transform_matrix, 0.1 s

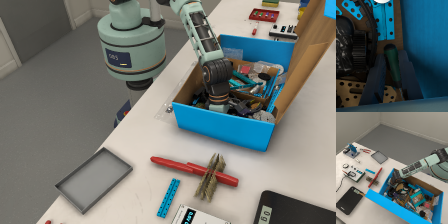R 503 653 5, 22 19 -96, 97 4 23, 18. Camera 1217 836 760, -66 -36 -66, -43 90 -6
matrix: -0.084 0.971 0.223 0.503 0.982 0.042 0.186 0.653 0.172 0.234 -0.957 0.005; gripper: 0.018

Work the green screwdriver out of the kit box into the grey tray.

matrix: -0.085 0.971 0.224 0.503 0.982 0.043 0.186 0.657 0.171 0.236 -0.957 0.005; gripper: 0.009
